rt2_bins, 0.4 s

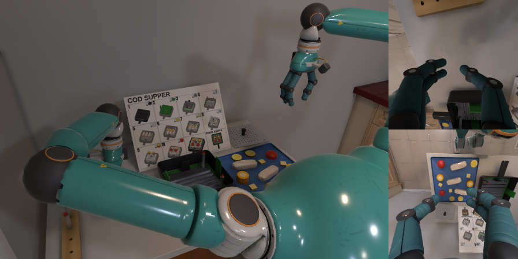R 321 -188 359, 0 0 -100, 0 100 0, 50, tips 0 -34 146, 12 33 147, -12 33 147. L 438 379 129, -12 8 -99, 95 -27 -13, 25, tips 0 21 146, 12 -21 147, -12 -20 146. Base. Camera -214 461 712, 75 -40 -52, -47 -88 0

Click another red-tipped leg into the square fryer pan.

0 128 128 128 128 128 128 154 128 128 128 128 128 128 128 128 128 138 203 128 126 125 118 206 128 128 128 128 128 128 128 128 128 128 128 128
